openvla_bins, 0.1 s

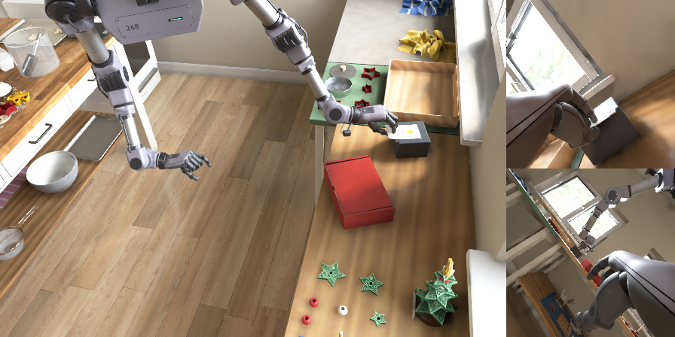R -194 12 1652, 74 62 25, 66 -62 -42, 41, tips 15 8 124, 24 85 125, 5 44 74, -11 40 66, -27 38 60. L 494 -135 1566, 69 52 49, -72 47 51, 6, tips 15 -36 124, 21 -57 124, 5 -59 126, -11 -55 122, -30 -54 109. Base. Camera 1138, -10 -70 -70

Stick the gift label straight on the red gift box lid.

128 128 128 128 128 128 110 128 128 128 128 128 128 128 128 128 128 128 128 128 128 128 128 125 125 128 128 128 0 128 128 128 128 128 128 128 128 128 128 128 128 128 128 128 128 128 128
